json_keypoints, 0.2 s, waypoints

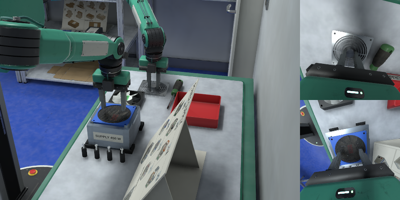R 503 -130 131, 1 0 -100, 100 0 1, 58. L 562 220 28, 0 0 -100, 100 0 0, 24. Base. Camera 859 -1146 795, -19 84 -52, 98 22 0
{"right": {"points": [502.1, -130.1, 251.5, 464.1, -130.1, 131.2, 541.9, -130.0, 131.8]}, "left": {"points": [561.9, 219.7, 148.1, 583.9, 219.6, 28.0, 539.5, 219.6, 28.1]}, "base": [0.0, 0.0, 0.000]}

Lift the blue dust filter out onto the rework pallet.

{"right": {"points": [502.7, -130.9, 251.5, 464.7, -130.9, 131.2, 542.6, -130.8, 131.8]}, "left": {"points": [562.2, 219.4, 145.3, 572.2, 219.5, 25.3, 551.9, 219.5, 25.3]}, "base": [0.2, 0.3, -0.001]}
